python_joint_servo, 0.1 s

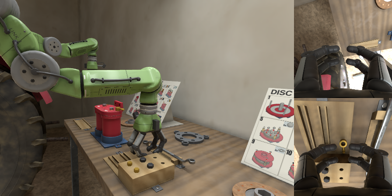R joints 9 13 6 74 143 113 131, 507 -260 832, -1 1 -100, 100 5 -1, 26, tips 18 -21 131, 18 21 131, -18 21 130, -18 -21 130. L joints 30 15 54 38 51 -136 97, 529 458 1032, 0 0 -100, -24 -97 0, 15, tips 19 15 131, 18 -16 131, -18 -15 131, -18 16 131. Torso joints 834. Base. Camera 195 -734 1109, 54 83 -14, 84 -54 2
right.servo_j([0.152, 0.226, 0.099, 1.284, 2.501, 1.977, 2.287])
right.gripper.move(0.026)
right.move_thumb(0.018, -0.021, 0.131)
right.move_index(0.018, 0.021, 0.131)
right.move_middle(-0.018, 0.021, 0.130)
right.move_ring(-0.018, -0.021, 0.130)
left.servo_j([0.528, 0.268, 0.938, 0.658, 0.895, -2.377, 1.699])
left.gripper.move(0.015)
left.move_thumb(0.019, 0.015, 0.131)
left.move_index(0.018, -0.016, 0.131)
left.move_middle(-0.018, -0.015, 0.131)
left.move_ring(-0.018, 0.016, 0.131)
torso.move(0.834)
base.move(0.000, 0.000, 0.000)

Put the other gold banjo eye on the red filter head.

right.servo_j([0.153, 0.223, 0.093, 1.283, 2.511, 1.950, 2.295])
right.move_thumb(0.018, -0.021, 0.130)
left.servo_j([0.526, 0.267, 0.939, 0.658, 0.895, -2.378, 1.701])
left.move_thumb(0.019, 0.016, 0.131)
